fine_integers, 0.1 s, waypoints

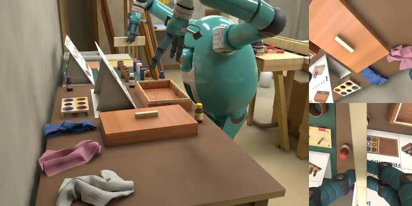R 396 -204 270, 31 0 -95, -17 98 -6, 6, tips 0 -11 145, 12 12 146, -12 12 146. L 403 493 302, 25 -25 -94, 70 71 0, 126, tips 0 75 145, 12 -74 147, -12 -74 147. Base. Camera 685 1407 502, -24 -91 -34, -97 26 0
39576,-20408,26980,-2481,28134,-463,590,0,-1144,14474,1151,1154,14636,-1151,1157,14638,40282,49298,30176,10663,25928,-1925,12610,0,7514,14544,1151,-7406,14654,-1152,-7406,14654,0,0,0

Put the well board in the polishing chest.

39559,-20418,27017,-2698,28132,-427,0,0,1008,13282,1151,-740,13739,-1151,-589,13806,40364,49310,30196,10675,25923,-1923,12610,0,7515,14544,1151,-7406,14654,-1152,-7406,14654,-264,524,-173
